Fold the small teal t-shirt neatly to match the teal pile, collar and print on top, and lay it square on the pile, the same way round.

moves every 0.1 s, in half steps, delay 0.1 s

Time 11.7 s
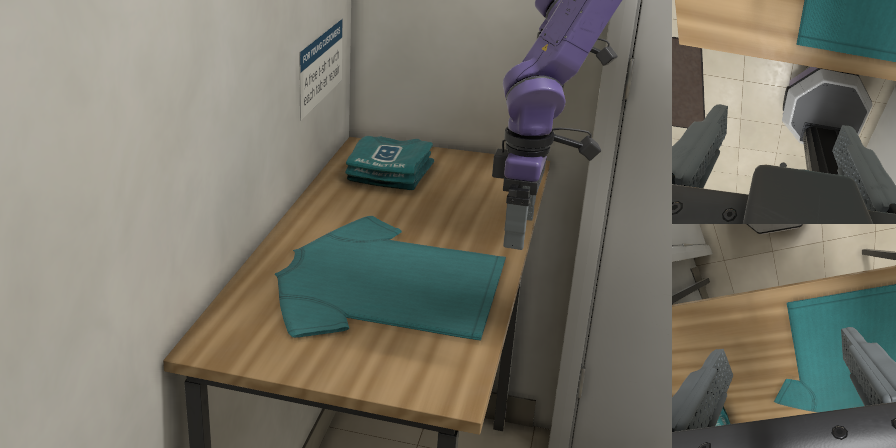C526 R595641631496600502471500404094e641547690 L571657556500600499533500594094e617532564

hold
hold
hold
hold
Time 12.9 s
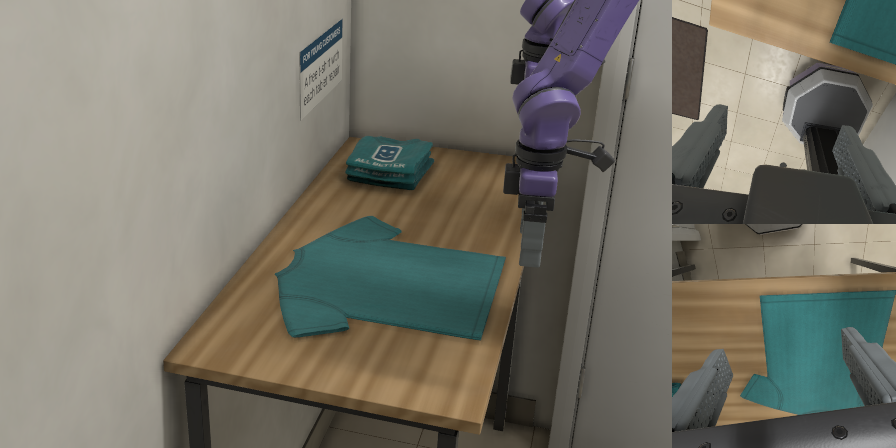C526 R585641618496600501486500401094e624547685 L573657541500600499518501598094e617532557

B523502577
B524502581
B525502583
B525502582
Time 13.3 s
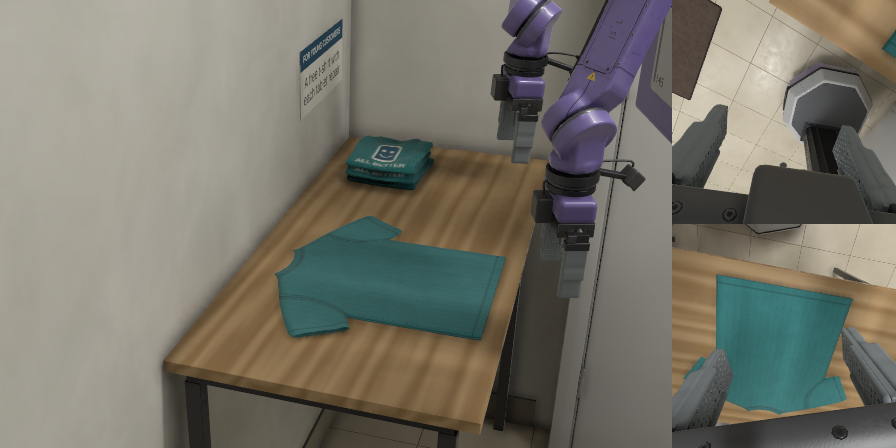C526 R573641595496600500511500401094e592547668 L581657517500600500493500600094e620532542

B525502582
B524502579
B522502574
R502500501 B520501567
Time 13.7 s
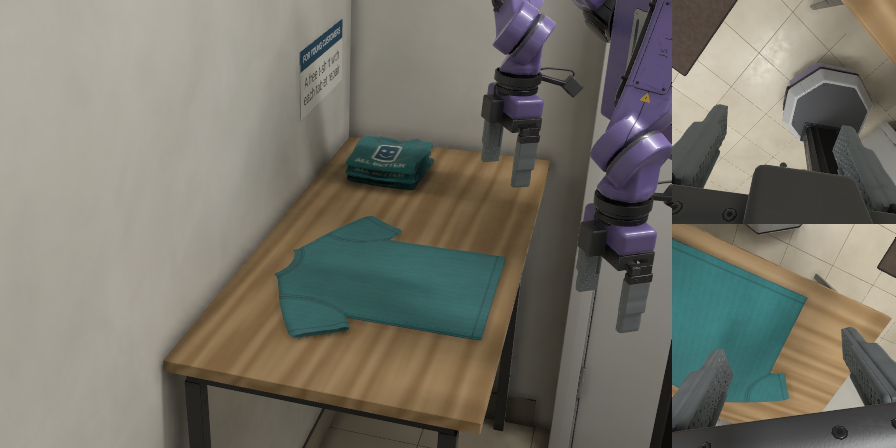C526 R568641574496600499531500405094e574547652 L591657500500600500473500596094e624532533

B517501558
B515501549
B512501540
L499498502 B508501528
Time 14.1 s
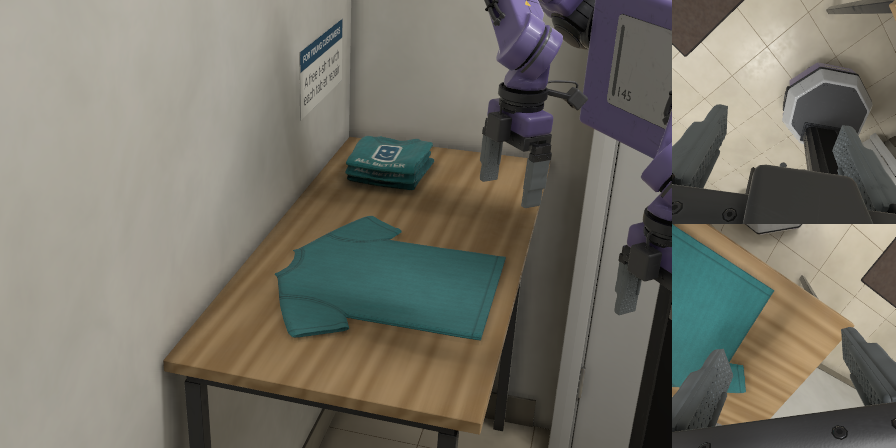C526 R567641556496600498547500412094e558547631 L602657487500600500457500590094e630532524

B504501516
R501498504 L499498504 B502500503
R500498506 B504500490
B508500477
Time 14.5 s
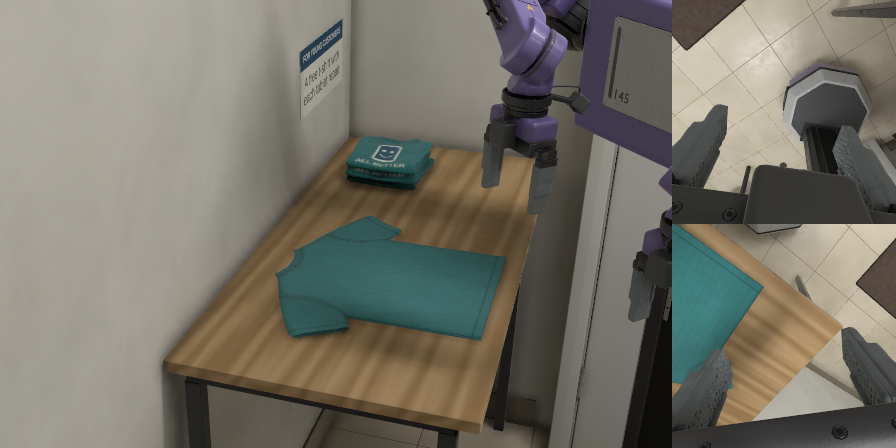C526 R567641554496600498549500413094e556547628 L604657485500600500455500589094e631532523

L496500501 B513500464
L492502500 B517500451
R494502500 B520499440
L495500503 B523499430
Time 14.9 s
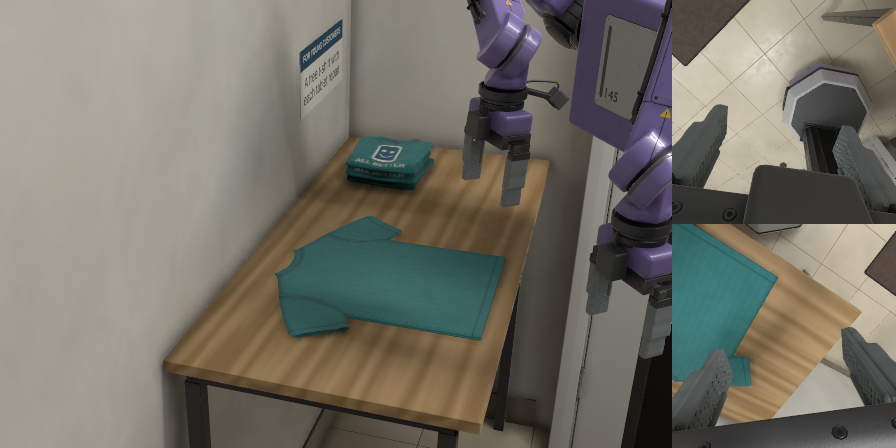C526 R556641562496600499537500407094e554547638 L584657489500600500466500594094e615532524

B526499424
L499498504 B528498419
R499500502 B528498415
B528498414
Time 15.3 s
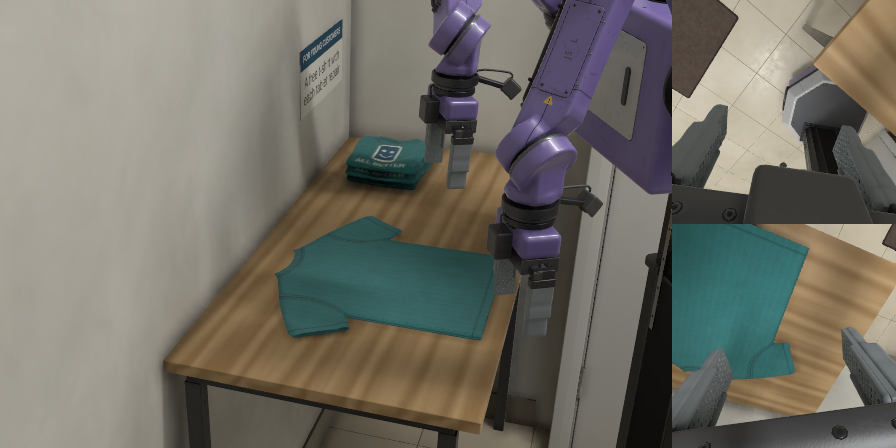C526 R542641578496600499519500402094e555547650 L556657501500600500485500599094e596532528

L499500502 B528498417
B527498420
B525498427
B522498436
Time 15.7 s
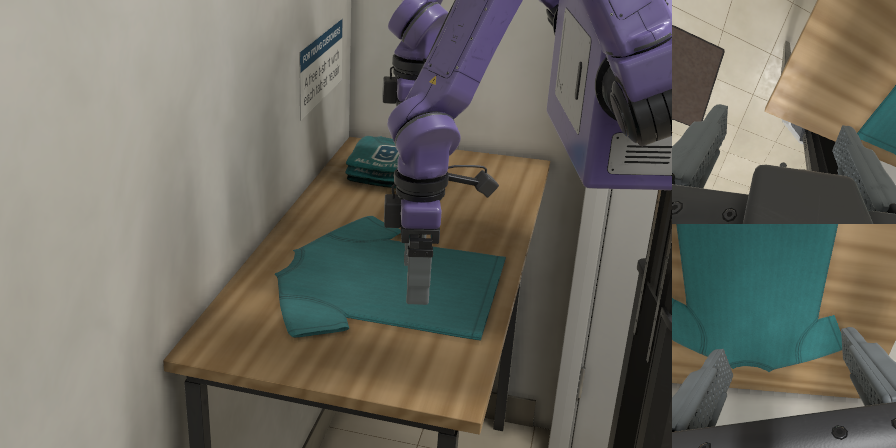C526 R529641602496600500494500400094e560547670 L523657524500600500510500600094e566532542

B519499446
B515499458
L503498497 B511499471
B506499484
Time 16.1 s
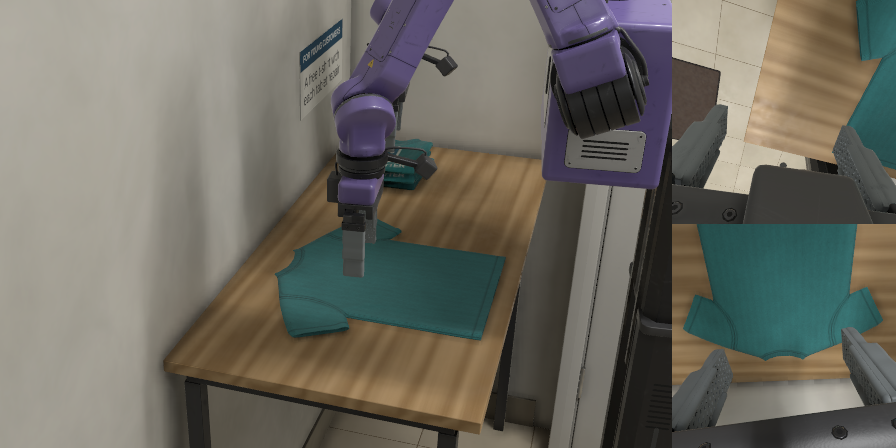C526 R525641614496600501482500402094e564547677 L509657537500600499522501598094e555532549

R501500496 L503500495
L505500495
hold
hold
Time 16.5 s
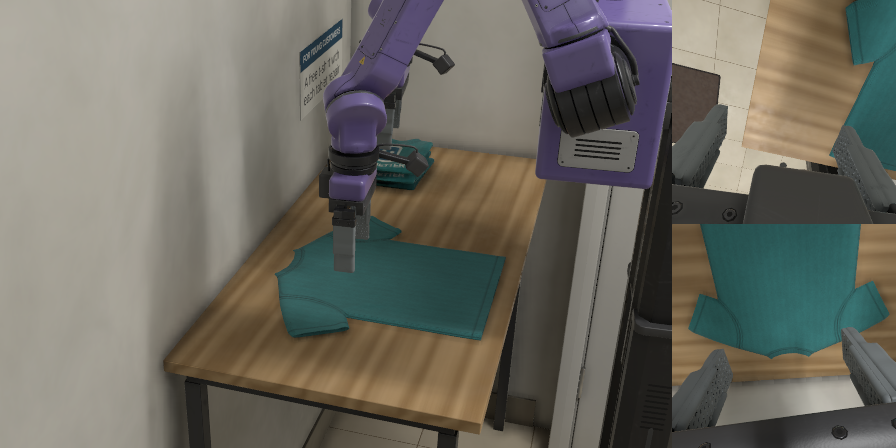C526 R524641616496600501480500402094e564547679 L508657539500600500523500597094e553532551

hold
R499500502
hold
hold
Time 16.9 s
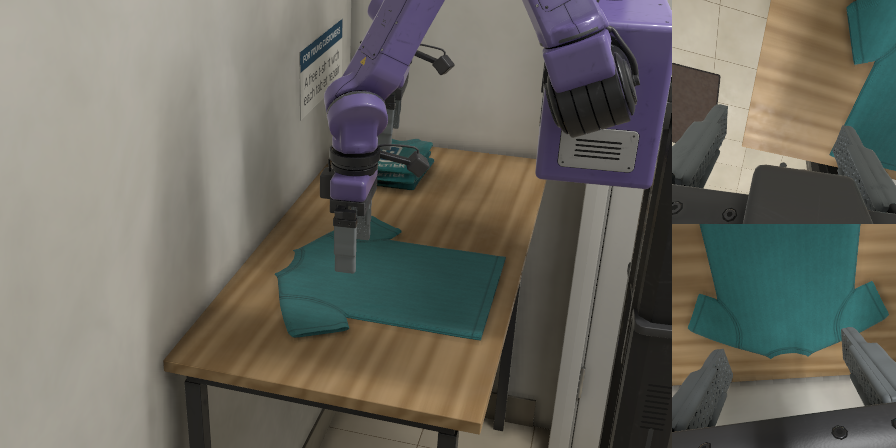C526 R524642616496600501480500402094e564547679 L508657539500600500523500597094e553532551

B500500500
R498500499
R491502502499502504500
R483502504500506508500
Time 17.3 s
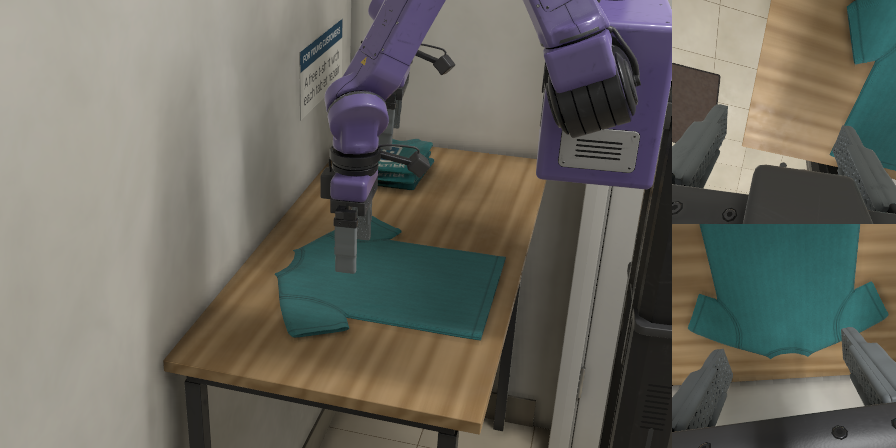C526 R524641615496600501480500402094e564547679 L508657539500600500523500597094e553532551

R474502506498510514500
R463502509497516518500
R452502508496518524500e501502504
R441500512495522528500e500502506
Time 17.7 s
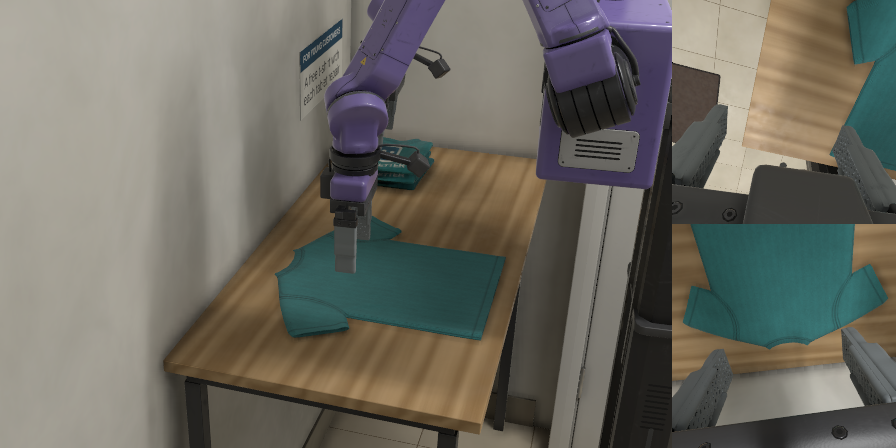C526 R520642616489599501475498403094e565547679 L508657539500600500523500597094e553532551

R431498511491526533500e500502506
R423494511489528536500e502500507
R419490510484528539500e502500507
R416486507479528542500e504500507
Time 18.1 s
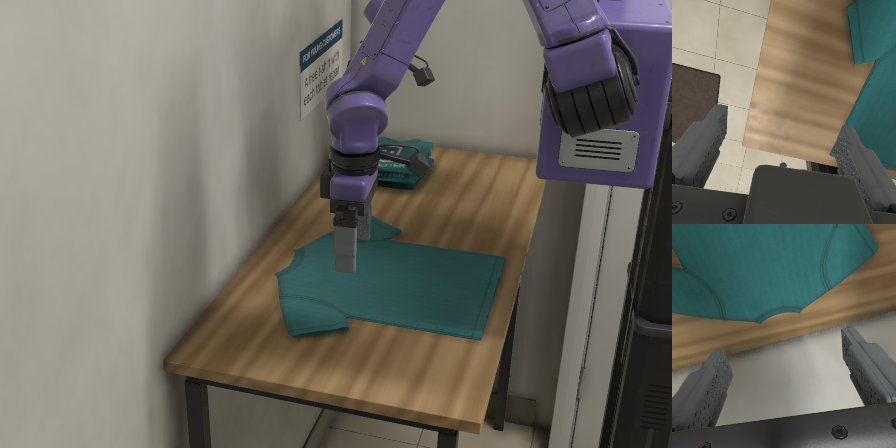C526 R510642618473596499464489408094e565547680 L508657539500600500523500597094e553532551

R415482503474528543500
R415478501471528542500
R419472495465524540500e504498507
R426470491459522539500e506498510
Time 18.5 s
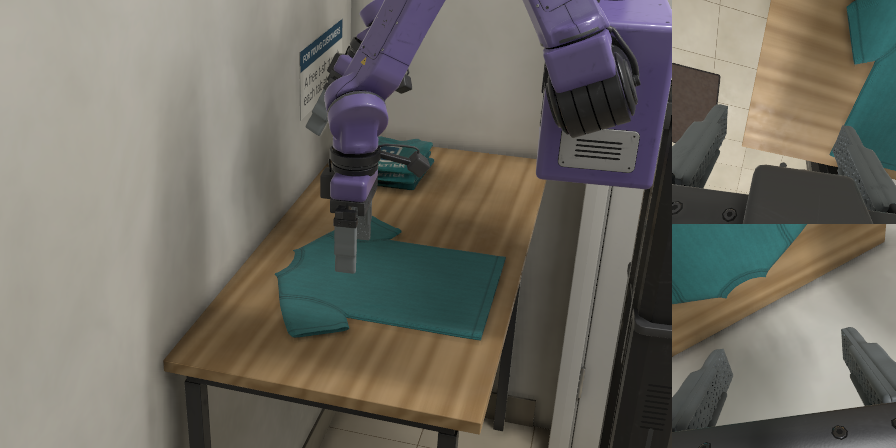C526 R495639619449586492454465418094e565548681 L508657539500600500523500597094e553532551

R436468485454516534500e506498510
R447470480449512528500e508498510
R460474477449508520500e508498510
R474480475448504511500e506500510
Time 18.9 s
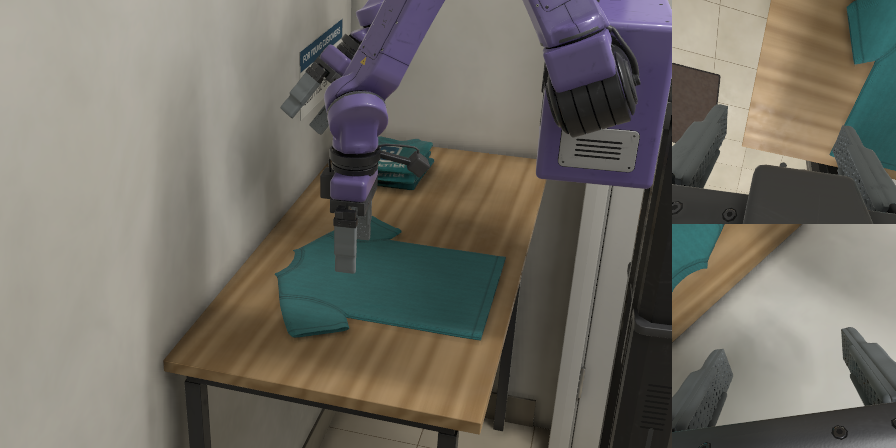C526 R486635616436574479456442431094e566547682 L508657539500600500523500597094e553532551

R490488475448500503500e505500512
R506498477450496493500e507500512
R523510483455492482500e507500514
R537522491462490472500e507502514
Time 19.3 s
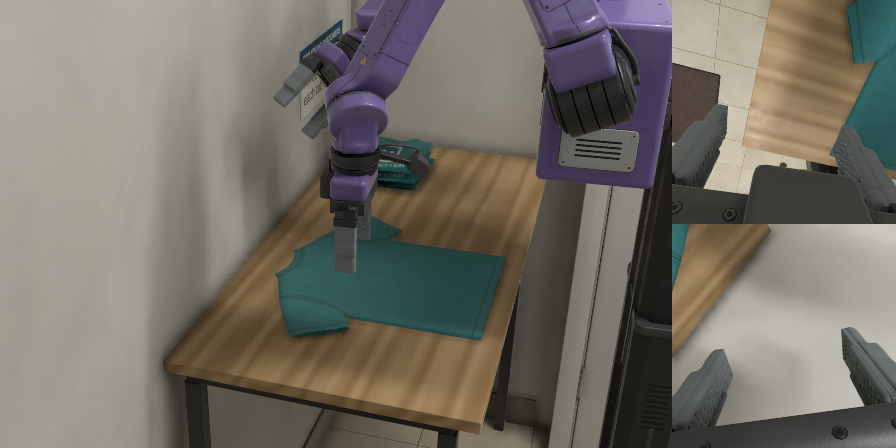C526 R485633613435564460457425449094e567547683 L508657539500600500523500597094e553532551

R549534500468492463500e507500512
R559546511477494455500
R568556526487498447500e506500510
R573564544496502443500e506500510
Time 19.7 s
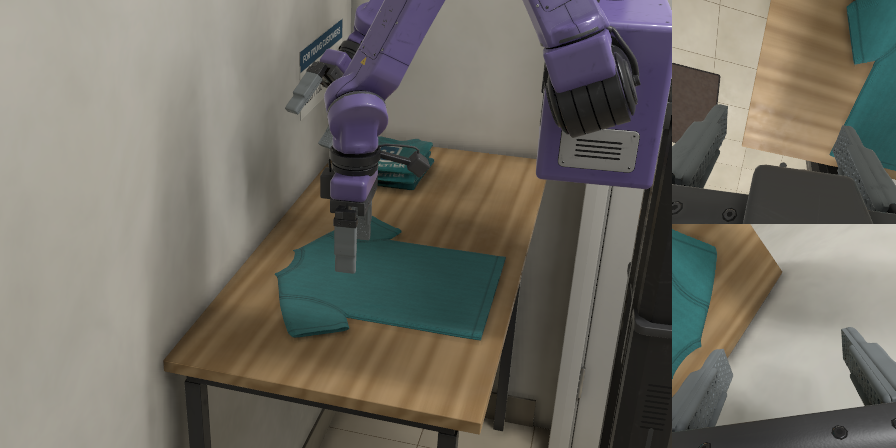C526 R492638612449567447445427460094e568547685 L508657539500600500523500597094e553532551

R576568559505506441500e508500510
R577572578516512440500e508500510
R575572592523516442500e506500508
R572570605531522444500e506498508
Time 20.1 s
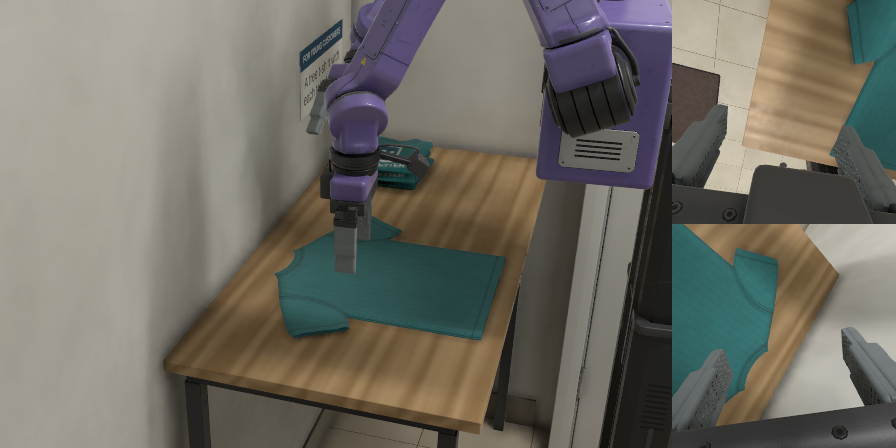C526 R503648621470581449425447460094e569548687 L508657539500600500523500597094e553532551

R565566616538526450500e504498507
R559558625543530455500e505500505
R551550631547534463500e505500505
R544540633549536469500e505500505
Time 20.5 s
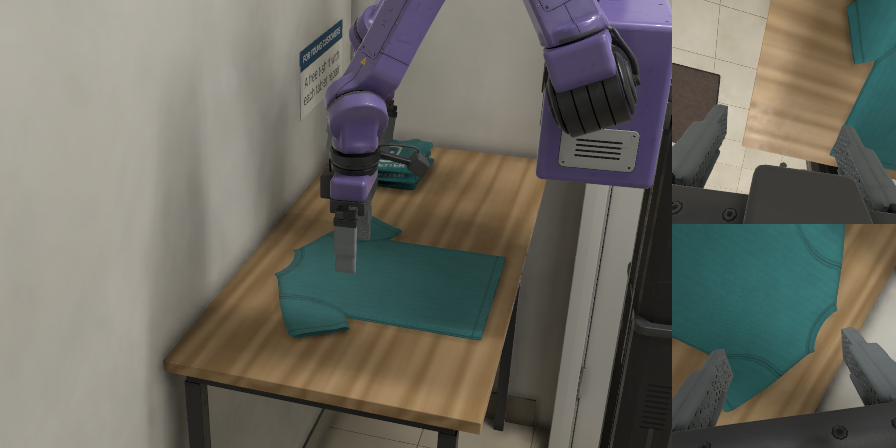C526 R513658638488594468410476464094e570547689 L508657539500600500523500597094e553532551

R536532631550536476500e505498503
R529522627550534482500e503498503
R522516621549534488500e503500503
R516508612547532494500e503498503
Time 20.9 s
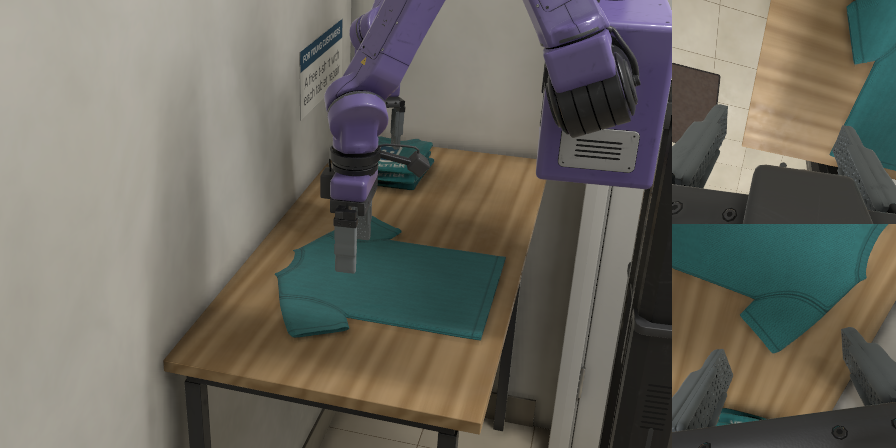C526 R519663658498600494403497478094e571548690 L508657539500600500523500597094e553532551

R513502602542528496500e503498503
R509498591537526499500e502498501
R507496578532522502500e502498501
R504494565528518503500e502498501
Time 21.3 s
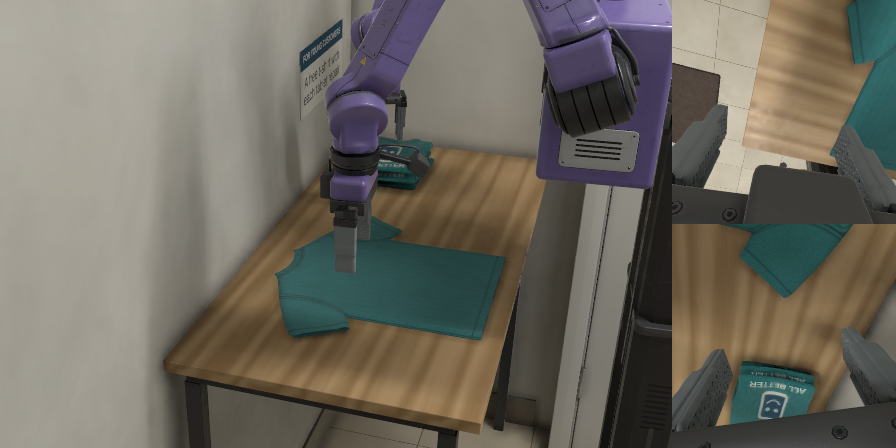C526 R521664674501599516400502493094e571548691 L508657539500600500523500597094e553532551

R502494550524514504500e500500500
R501494537517510505500
R500496523
R501498513506504502500
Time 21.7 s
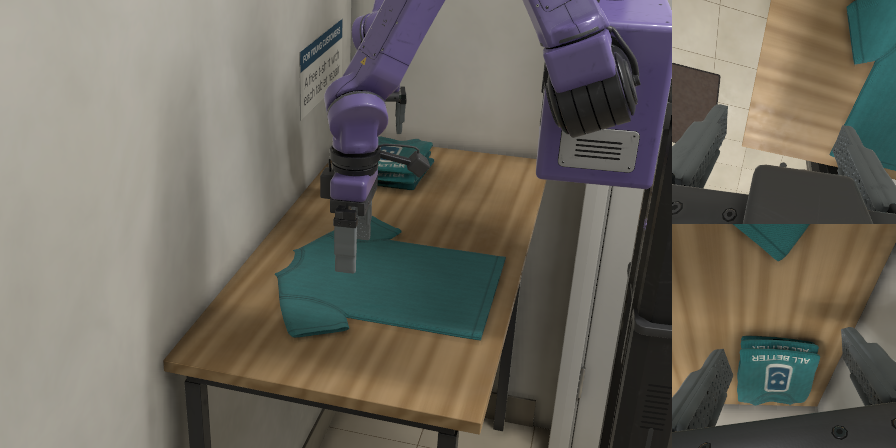C526 R522663682500596528400500501094e572547691 L508657539500600500523500597094e553532551

hold
hold
hold
R499506498498494499500 L507510520
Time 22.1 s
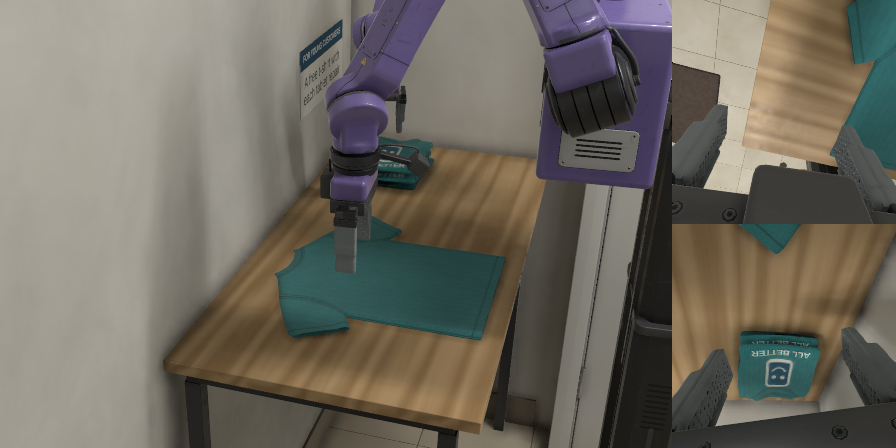C526 R522663683500596530400500502094e572547691 L508657539500600500523500597094e553532551

R499510496499488498495 L514520543500500500495
R499516496497484497500 L523530564
R499520496497480497496e494516515 L526536577500502500497
R500524494495478497500e493520519 L529540586
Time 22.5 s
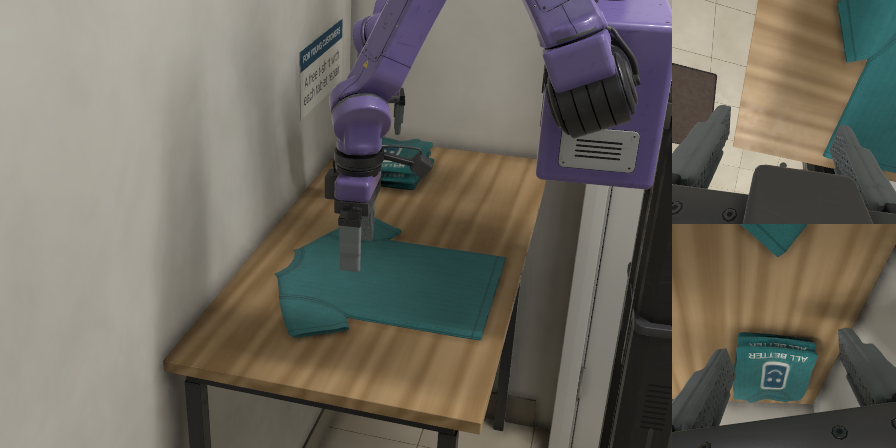C526 R522664683500596529400501496086e571548691 L510660545500600499523501597086e553533553

R498528491495476497497e493522519 L534544593500502500497
R499530489495474497500e491524518 L538548599
R498528491495474497500 L540546599
R500522494495480497500 L532536574e490516524
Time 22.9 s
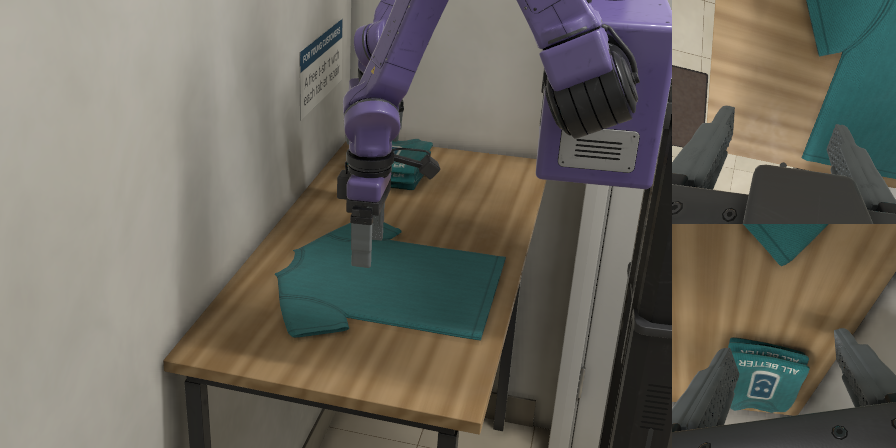C526 R521669681498597526402503482083e570552694 L516668561500600499524501597083e552537563

Le482506489
Le477498461
Le476494450
L500500500e476496448
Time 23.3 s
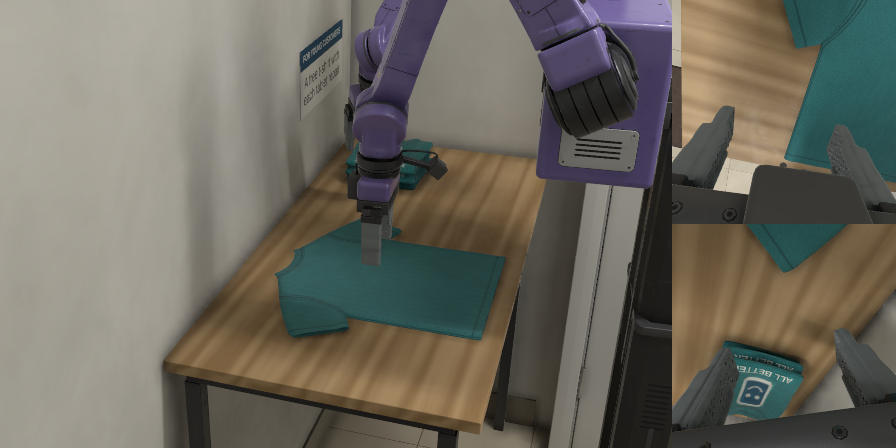C526 R521671681498597524403503477083e569553696 L518670566500600499524501597083e550537563

Le478496449
Le480498451
R500502500500498500496 L503502505500502500496e480502456
R499510498498492499500 L513514530e482510491
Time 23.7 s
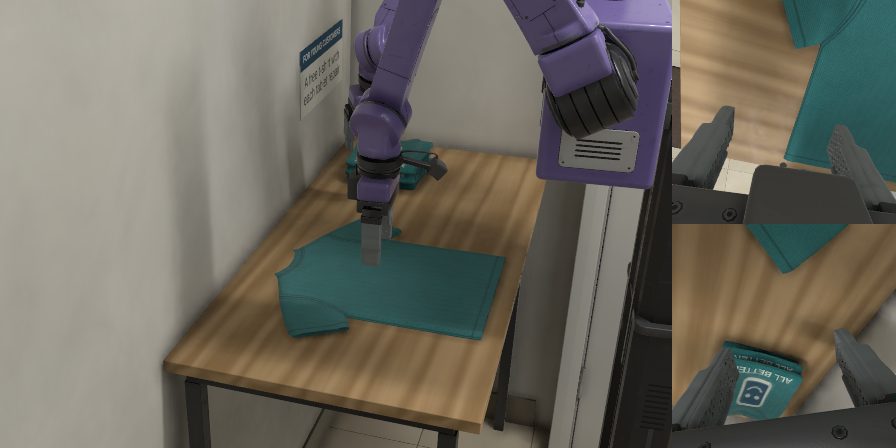C526 R521671681498597524403503477079e569554696 L518670566500600499524501597079e546537553

R498520493497482497495 L528530561500502500495
R499530489495474497500 L543544590
R498534491495468497500 L551550604
R500528494495474497500 L544538584502502501500e497532565
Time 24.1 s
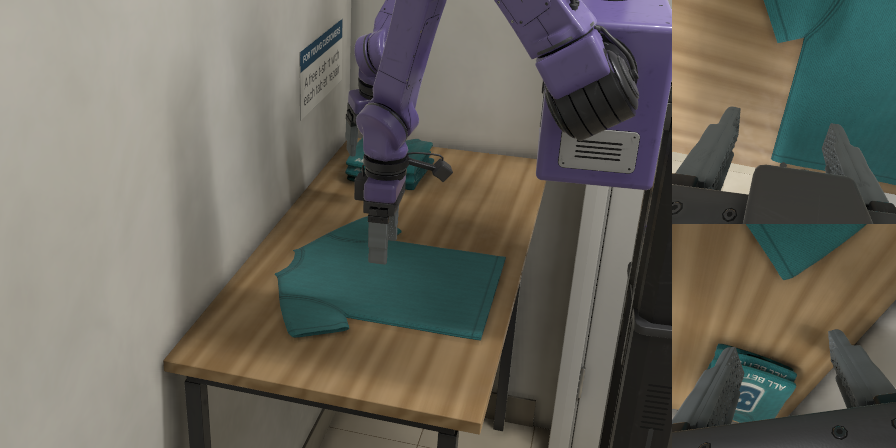C526 R521674679497598522406504466074e568556697 L523675577500600499525501597074e544541561

L530524551e489520526
Le480510489
Le475506471
Le471506461
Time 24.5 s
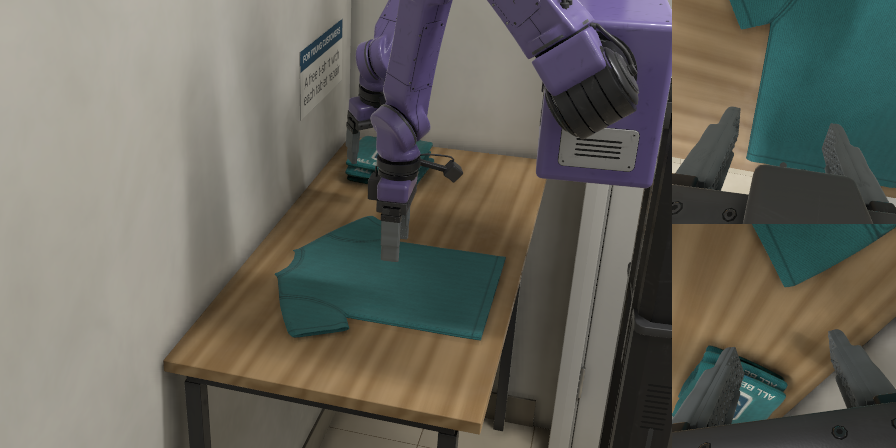C526 R521676679496598520409505459074e567558698 L527678583500600499526501597074e543543565

Le470508457
Le467510452
R501502502500498500496 L502502507500500500496e468514457
R501512496498490499500 L519516532e477522500
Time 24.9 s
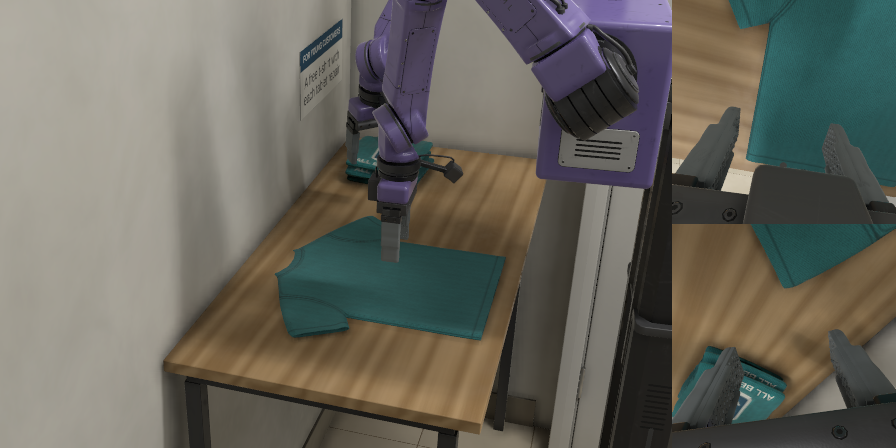C526 R521676679496598520409505459074e567558698 L527678583500600500526500597074e539544559

R498524491497478497495 L538530561500500500495e493532550
R499534489493470496500 L556542587500502500500e511538594
R498538491491466494500 L564544597e522540605
R499530496493474496500 L551534575e509534568
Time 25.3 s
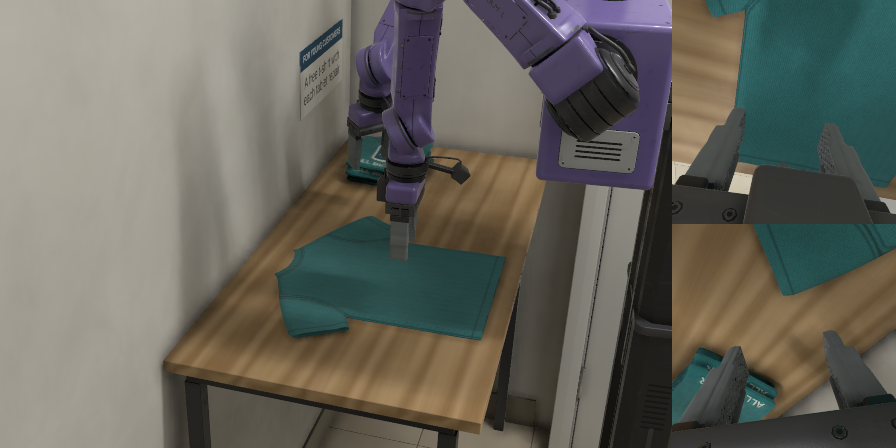C526 R520680677495598518414505450065e566560699 L532683592500600500526500596065e537548562

R501518496 L532520543e485530519
Le458528471
Le443532442
Le434540427
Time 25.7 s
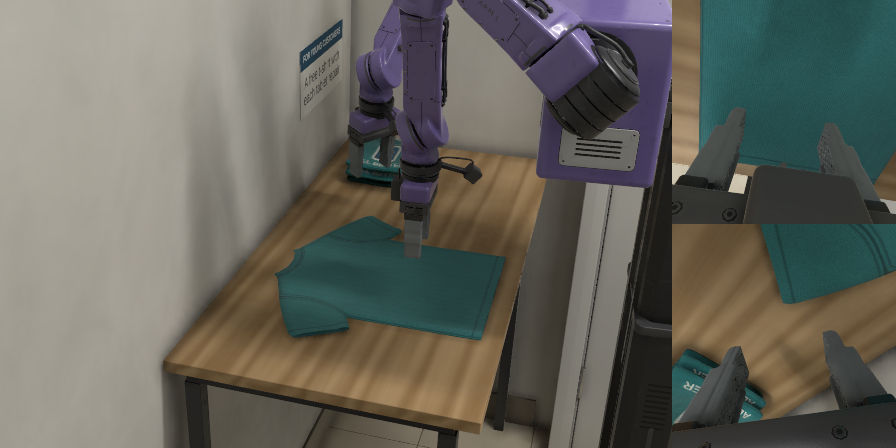C526 R521683677495599515419505442065e566563701 L538686599500600499527500596065e536553569

R499506498500494500495 L509508513500500500495e442548446
R499516496497484497500 L531520541e468548498
R500528492495474497496 L551532565499502502493e495548552
R501536490493466494500 L568538580e514546582
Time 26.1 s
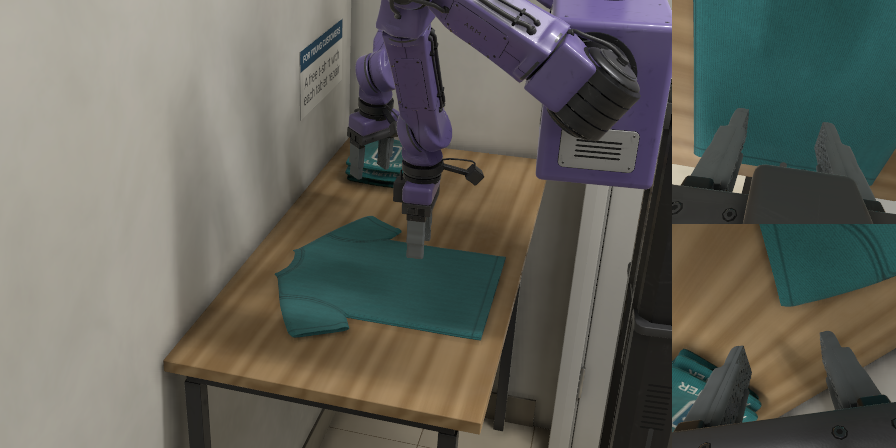C526 R520684676495599514421505439056e565564701 L540688602500600500527500596056e527559561

R501540490493464494495 L576538580500504500495e514554580
R501540490493464494500 L581538577e504564563
R499540487493464496496 L581534571502502499496e494576546
R498538485493466496500 L579532564502502501500e490582537
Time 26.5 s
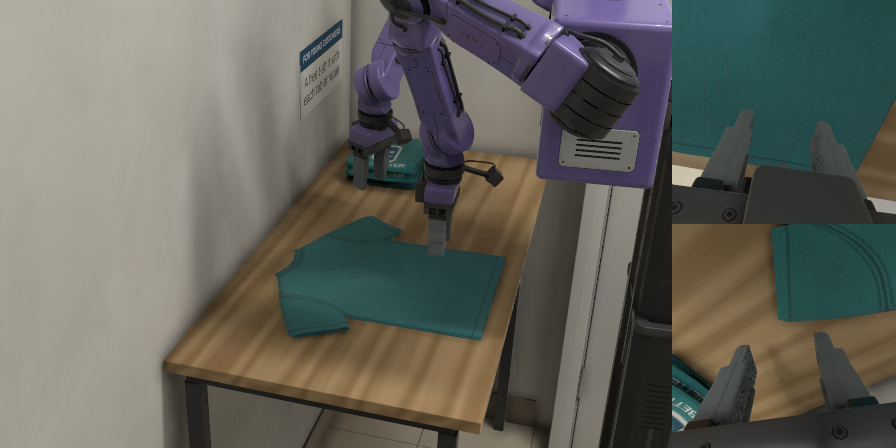C526 R520690675496599510434505425047e564570703 L551694614500600499529501596047e529567573

R499536487493466496497 L576528557502502501497e489588528
R501534488493468496500 L575526553e492588525
R501532490493470496497 L572524548500502500496e494588521
R499530489493472496500 L569520543e501578521
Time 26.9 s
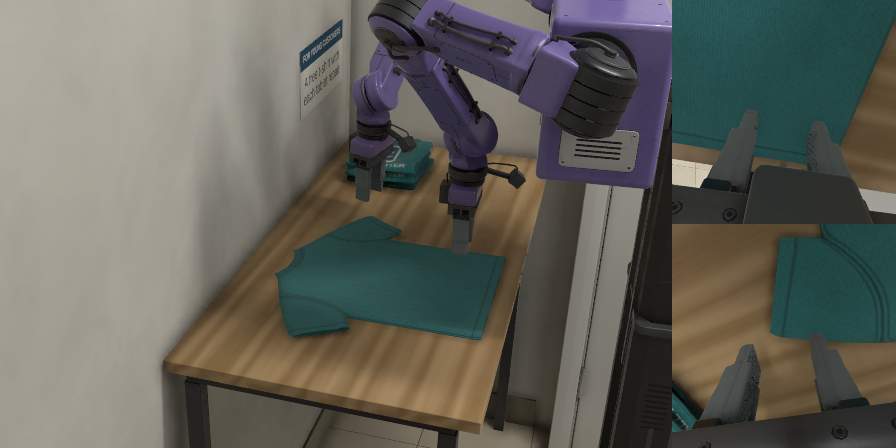C526 R520695673497600505449503414041e563575704 L563698623500600500529501596040e527580578

R500530492495474495497 L565518535e505572520
R500526492495476497500 L560516530502502501500e508568518
R500524492495478497500 L558514525502502501496e509562515
R500522492495480497500 L552512524e508560510
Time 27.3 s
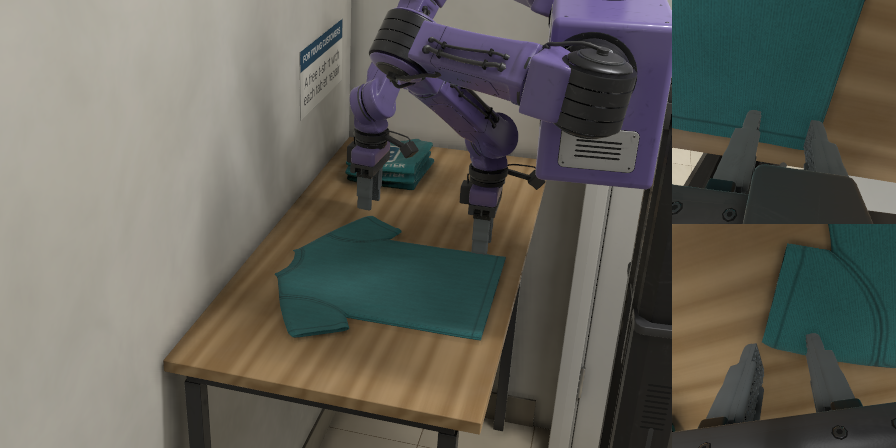C526 R520700672499600502461502408038e562580705 L572701628500600499530501595036e528592581

R500518494497484497500 L543508517e507556506
L528506511e502536501
R501504498500494500497
hold
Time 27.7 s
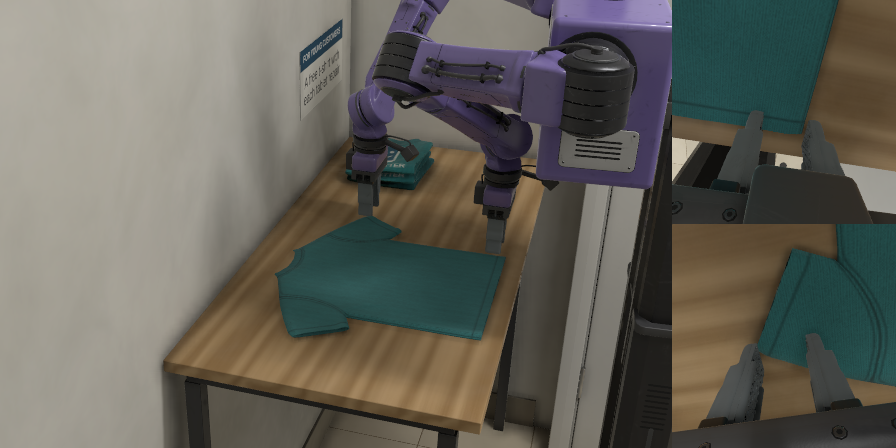C526 R520703671500600500469500405035e561583705 L579703631500600500531500595036e529601583

R500500500
hold
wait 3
R500506500 L501506498
R501514498 L501512498e498522493
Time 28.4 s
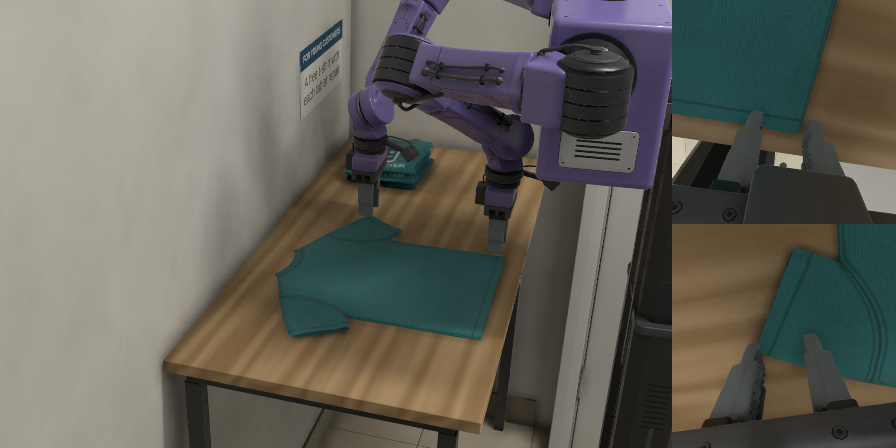C526 R520703671500600500470500405035e561583705 L579703631500600500531500595036e529601583

R501522498 L501522496e498534491
R501528498 L501526496e494540484
R501528498 L499528496e497540487
R501524498 L501526496e499542487
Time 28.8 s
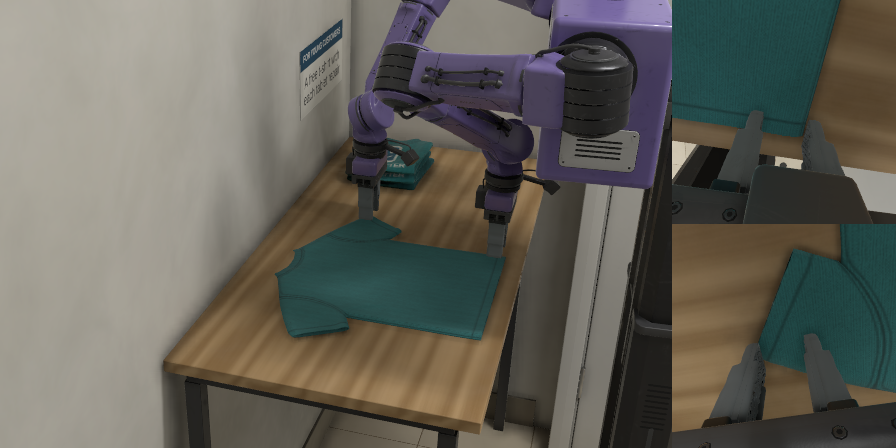C526 R520705671500600500469500405035e560585705 L579705631500600500531500595036e529605581

R500518500
hold
R500504500
hold
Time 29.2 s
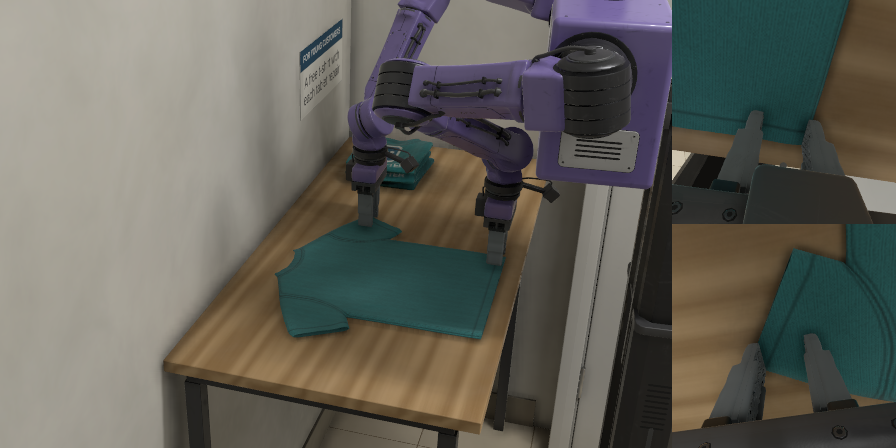C526 R520709671500600500469500405035e559587704 L579708630500600500531500595036e528610580

hold
L500502500
R500502500 L500504500
R500504500 L500506500
R500506500 L500506500
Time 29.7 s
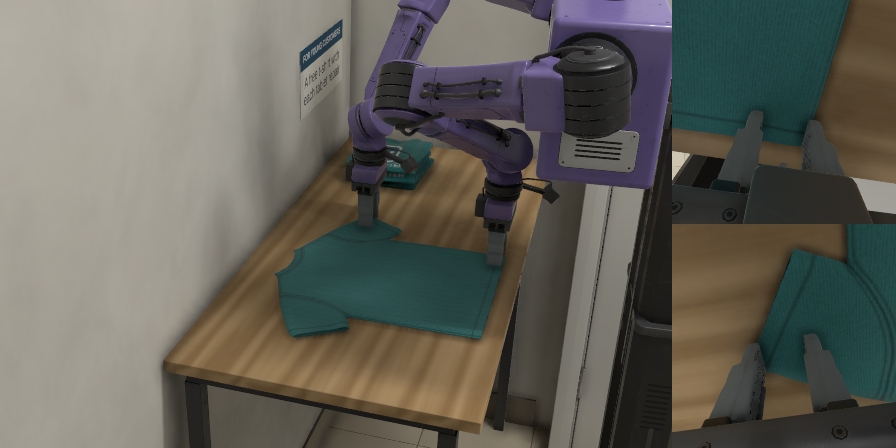C526 R520709671500600500469500405035e559588704 L579709630500600500531500595036e528610580

R500508500 L500506500
L500506500
R500506500 L501506498
R500506500 L501506498
